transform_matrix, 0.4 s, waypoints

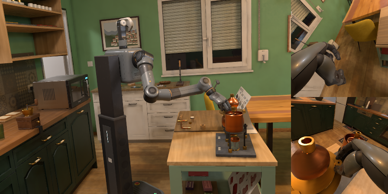R 278 -717 1006, 38 -17 -91, -43 -90 -1, 17, tips 16 30 123, 25 64 125, 6 64 124, -13 40 59. L 521 350 1168, 0 0 -100, -100 9 0, 17, tips 17 -23 108, 26 -69 109, 6 -44 75, -13 -40 67. Base. Camera -1165 -1654 1464, 63 75 -20, 75 -65 -8
right matrix: 0.817 -0.431 0.383 0.278 -0.395 -0.902 -0.173 -0.717 0.420 -0.010 -0.907 1.006; gripper: 0.017; thumb: 0.016 0.030 0.123; index: 0.025 0.064 0.125; middle: 0.006 0.064 0.124; ring: -0.013 0.040 0.059
left matrix: -0.086 -0.996 -0.002 0.521 -0.996 0.086 0.003 0.350 -0.003 0.002 -1.000 1.168; gripper: 0.017; thumb: 0.017 -0.023 0.108; index: 0.026 -0.069 0.109; middle: 0.006 -0.044 0.075; ring: -0.013 -0.040 0.067
base: 0.000 0.000 0.000

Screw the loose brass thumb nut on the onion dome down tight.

right matrix: 0.549 -0.798 0.250 0.280 -0.726 -0.603 -0.330 -0.717 0.414 0.000 -0.910 1.004; gripper: 0.004; thumb: 0.018 0.032 0.123; index: 0.025 0.061 0.124; middle: 0.006 0.062 0.124; ring: -0.013 0.042 0.058
left matrix: -0.089 -0.996 -0.002 0.521 -0.996 0.089 0.002 0.351 -0.002 0.002 -1.000 1.168; ring: -0.013 -0.040 0.066
